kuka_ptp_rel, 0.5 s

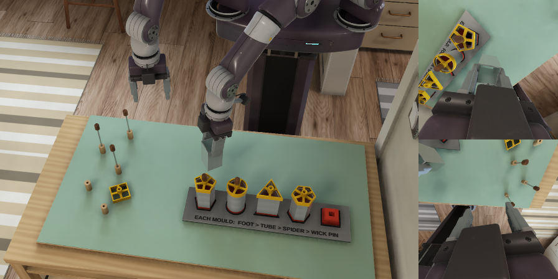R joints 29 16 28 104 0 31 -44, 373 -362 1102, 0 0 -100, 26 -97 0, 76. L joints -42 50 31 47 3 44 -17, 462 -181 1021, 7 -10 -99, -83 -55 0, 44. Torso joints 874. Base. Camera 1284 -67 2018, -64 -9 -76, -14 99 0

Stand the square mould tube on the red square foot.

R: PTP_REL {A1 7.67, A2 3.58, A3 2.16, A4 -1.95, A5 4.70, A6 -5.37, A7 -11.87}
R: GRIP(33.5)
L: PTP_REL {A1 4.21, A2 -9.76, A3 3.24, A4 7.27, A5 -0.43, A6 -0.81, A7 2.82}
L: GRIP(34.3)
